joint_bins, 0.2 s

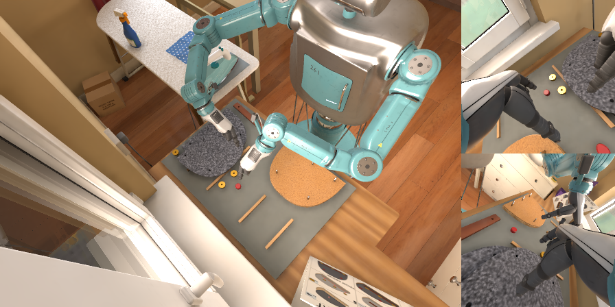R joints 81 46 -76 92 106 -65 -51, 509 -158 110, -2 2 -100, 2 100 2, 72, tips 15 -12 123, 15 105 124, 6 44 75. L joints 69 13 -63 97 34 -93 71, 537 -1 110, -12 -15 -98, -99 -4 13, 72, tips 15 12 123, 15 -106 124, 6 -44 75. Torso joints 241. Base. Camera 816 344 1043, -25 -41 -88, -71 69 -12

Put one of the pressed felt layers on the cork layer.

119 130 142 93 150 116 83 191 128 128 128 128 128 128 128 128 128 122 114 121 114 106 147 138 191 128 128 128 128 128 128 128 128 128 128 128 128 128
